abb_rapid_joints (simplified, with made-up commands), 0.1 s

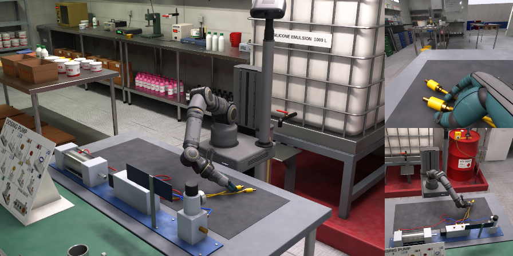R joints -13 53 20 78 45 62 -57, 392 352 893, -69 19 -70, 30 95 -4, 14, tips 13 20 104, 13 57 105, 6 37 60. Torso joints 528. Base. Camera 1543 1315 1696, -65 -68 -34, -72 70 -2
MoveAbsJ [-12.5,52.5,19.8,78.1,45.0,62.2,-56.7], v10, fine, tool0;
g_MoveTo 13.7;
Set_thumb [12.8,20.4,104.2];
Set_index [12.8,56.9,104.7];
Set_middle [5.6,36.5,59.6];
Set_torso [527.8];
Set_base [0.0,0.0,0.0];

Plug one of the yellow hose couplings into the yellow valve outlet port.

MoveAbsJ [-12.5,52.8,19.7,77.6,44.8,62.5,-56.6], v20, fine, tool0;
g_MoveTo 13.8;
Set_thumb [12.7,22.1,104.5];
Set_index [12.0,59.8,104.9];
Set_middle [5.6,36.5,61.3];
Set_base [0.2,0.0,0.0];
